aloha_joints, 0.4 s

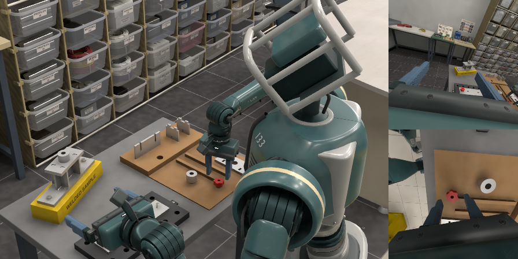R joints 55 73 -77 132 -112 82 -25, 306 -273 52, 0 0 -100, 100 -9 0, 51. L joints 7 34 43 139 -100 81 -5, 395 318 363, 87 -46 -18, -46 -89 3, 110. Torso joints 420. Base. Camera -78 1122 1124, 27 -80 -54, -95 -31 0
[0.127, 0.588, 0.759, 2.434, -1.742, 1.409, -0.094, 1.00, 0.961, 1.272, -1.350, 2.310, -1.948, 1.425, -0.431, 0.46, 0.420, 0.000, 0.000, 0.000]

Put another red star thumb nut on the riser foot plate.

[0.127, 0.588, 0.758, 2.434, -1.743, 1.409, -0.094, 1.00, 0.936, 1.263, -1.365, 2.297, -1.980, 1.402, -0.428, 0.40, 0.420, 0.000, 0.000, 0.000]
